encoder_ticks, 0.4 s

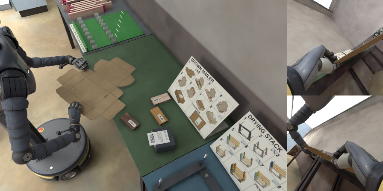R joints -26 35 -19 94 -24 68 41, 278 -121 804, 37 88 -30, 11 28 95, 0, tips 16 40 124, 20 52 125, 4 52 125, -12 50 122, -27 49 110. L joints -1 22 -4 74 134 -77 -113, 444 157 806, 36 -86 -36, -13 34 -93, 0, tips 16 -40 123, 21 -53 125, 5 -53 125, -13 -52 123, -28 -50 109. Torso joints 698. Base. Camera 301 -1047 1933, 29 54 -79, 88 -48 0
1753,2444,1837,3115,1779,2821,2519,0,16,40,124,20,52,125,4,52,125,-12,50,122,-27,49,110,2038,2295,2000,2888,3575,1177,758,0,16,-40,123,21,-53,125,5,-53,125,-13,-52,123,-28,-50,109,698,0,0,2048

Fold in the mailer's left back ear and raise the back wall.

1753,2446,1837,3118,1778,2816,2523,0,21,80,99,19,27,112,5,42,119,-12,44,119,-27,50,109,2020,2316,1996,2941,3549,1228,798,0,21,-80,99,19,-32,114,5,-40,118,-11,-43,118,-28,-50,109,697,0,0,2048
